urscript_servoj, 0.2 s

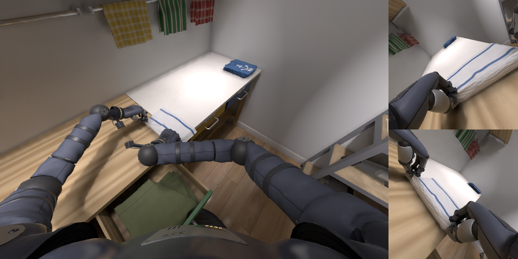R joints 55 -7 -91 89 4 -108 101, 472 121 183, 26 -6 -96, 93 -26 26, 0, tips 14 46 121, 24 54 126, 5 58 127, -12 55 120, -27 50 109. L joints 30 44 -26 82 80 -52 -39, 616 283 180, 19 -18 -97, -72 65 -26, 0, tips 13 -46 122, 23 -52 125, 3 -55 126, -12 -50 119, -27 -49 109. Torso joints 680. Base. Head 0 52. Camera 125 1 729, 62 0 -79, 0 -100 0
servoj([0.9647, -0.1243, -1.5894, 1.5601, 0.0780, -1.8896, 1.7690]) # right
rq_move(255) # right
set_thumb([0.014, 0.046, 0.121]) # right
set_index([0.024, 0.054, 0.126]) # right
set_middle([0.005, 0.058, 0.127]) # right
set_ring([-0.012, 0.055, 0.120]) # right
set_little([-0.027, 0.050, 0.109]) # right
servoj([0.5314, 0.7660, -0.4561, 1.4244, 1.3946, -0.9056, -0.6780]) # left
rq_move(255) # left
set_thumb([0.013, -0.046, 0.122]) # left
set_index([0.023, -0.052, 0.125]) # left
set_middle([0.003, -0.055, 0.126]) # left
set_ring([-0.012, -0.050, 0.119]) # left
set_little([-0.027, -0.049, 0.109]) # left
set_torso([0.680])
set_base([0.000, 0.000, 0.0000])
set_head([0.0009, 0.9081])

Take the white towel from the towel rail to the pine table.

servoj([0.9492, -0.1453, -1.6066, 1.5366, 0.0624, -1.8926, 1.7785]) # right
set_thumb([0.019, 0.073, 0.106]) # right
set_index([0.019, 0.035, 0.117]) # right
set_middle([0.005, 0.044, 0.120]) # right
set_little([-0.027, 0.051, 0.109]) # right
servoj([0.5012, 0.7730, -0.4405, 1.4233, 1.4179, -0.8888, -0.7119]) # left
set_thumb([0.019, -0.073, 0.107]) # left
set_index([0.019, -0.033, 0.116]) # left
set_middle([0.005, -0.042, 0.120]) # left
set_base([0.000, 0.000, -0.0003])
